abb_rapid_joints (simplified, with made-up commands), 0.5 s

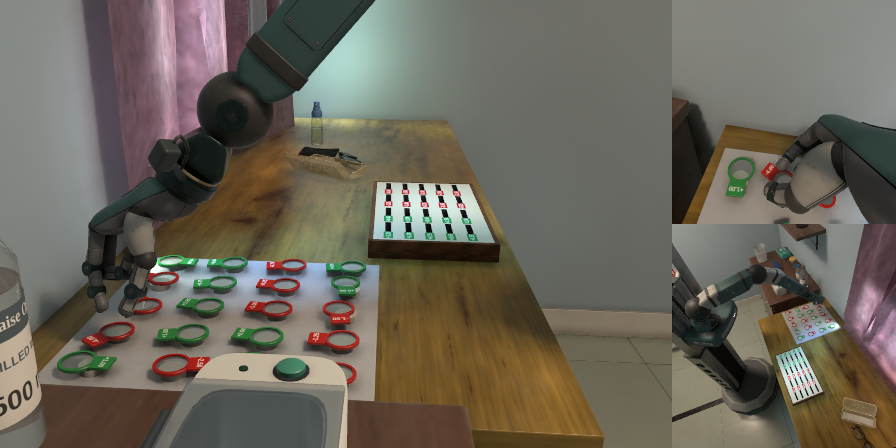R joints -38 74 64 4 38, 615 481 60, -13 37 -92, 99 15 -9, 8, tips 16 30 124, 16 64 124, 6 43 73. Torso joints 714. Base. Camera 85 833 354, 54 -77 -33, -82 -58 0
MoveAbsJ [-38.3,74.1,63.9,3.7,38.5], v10, fine, tool0;
g_MoveTo 8.4;
Set_thumb [15.6,30.4,123.6];
Set_index [15.7,64.2,124.4];
Set_middle [6.4,43.3,72.8];
Set_torso [713.7];
Set_base [0.0,0.0,0.0];

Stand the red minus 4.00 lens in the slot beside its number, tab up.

MoveAbsJ [-38.1,78.3,60.8,-4.2,40.9], v80, fine, tool0;
g_MoveTo 18.0;
Set_thumb [14.8,23.4,124.8];
Set_index [15.0,69.5,125.5];
Set_middle [6.3,43.5,74.5];
